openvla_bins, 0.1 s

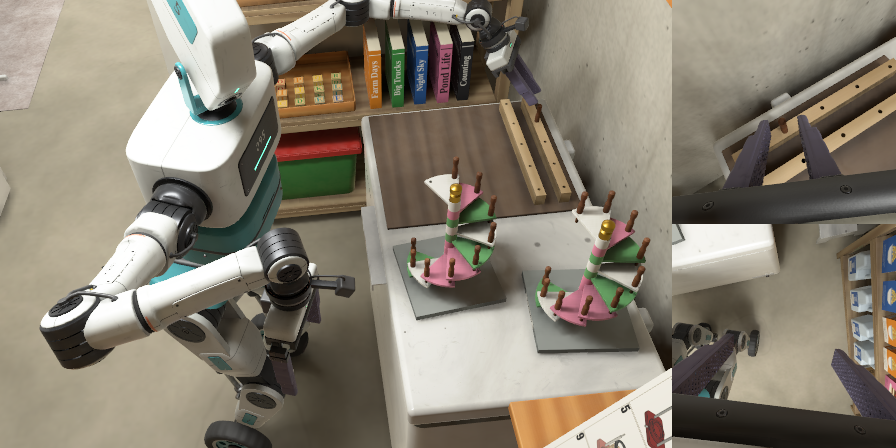R -57 212 1135, 6 65 76, -26 74 -62, 128. L 498 -327 1725, 63 65 43, -34 72 -60, 36. Base. Camera 1248, -6 -65 -76

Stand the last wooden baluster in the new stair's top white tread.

128 128 128 128 128 128 255 128 128 128 128 128 128 72 128 128 128
